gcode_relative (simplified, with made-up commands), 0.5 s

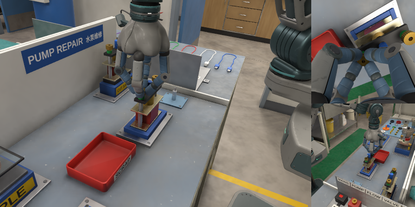R 487 317 141, 0 0 -100, -88 -47 0, 13, tips 0 -15 156, 16 0 156, 0 17 157, -16 0 157. Camera 187 699 408, 47 -70 -54, -80 -60 7

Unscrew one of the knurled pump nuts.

G91 G1 X0.0 Y0.3 Z8.5 A0.0 B0.1 C-8.1 S20.6
M100 (thumb) 0.0 -26.3 13.4
M100 (index) 38.9 0.0 24.6
M100 (middle) 0.0 39.6 25.6
M100 (ring) -39.0 -1.0 25.6
